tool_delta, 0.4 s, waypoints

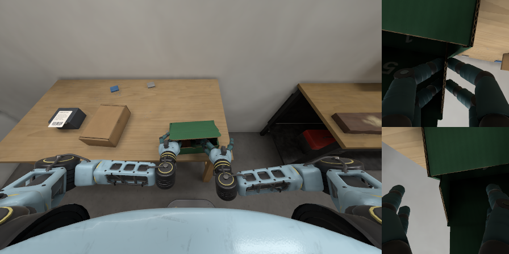R 119 524 270, 4 41 91, -99 -12 10, 112, tips 18 -66 131, 19 66 131, -19 75 128, -19 -66 131. L -92 529 299, -5 44 90, -98 16 -13, 0, tips 19 8 130, 19 -7 129, -19 -9 130, -19 6 129. Base. Head 0 56. Camera 1494, 0 83 56, 100 0 0

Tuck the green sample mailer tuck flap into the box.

R500432475499493494500t500500500i500500500m500491503r500499500 L500500500500500500500t500493497i500507497m500510495r500494498 B500500500 E500499
